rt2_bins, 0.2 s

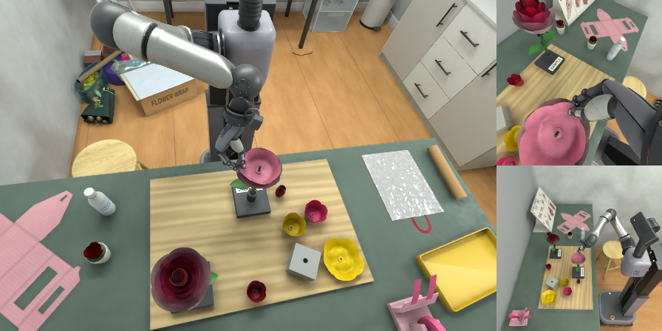R 469 -91 1179, 46 42 -78, 3 -89 -46, 0, tips 13 33 105, 21 45 106, 5 43 106, -8 36 48. Base. Camera 761 -179 1713, -47 18 -86, 18 98 10

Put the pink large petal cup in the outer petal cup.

0 128 128 128 128 128 128 254 128 123 129 129 132 129 128 131 129 128 128 128 128 128 128
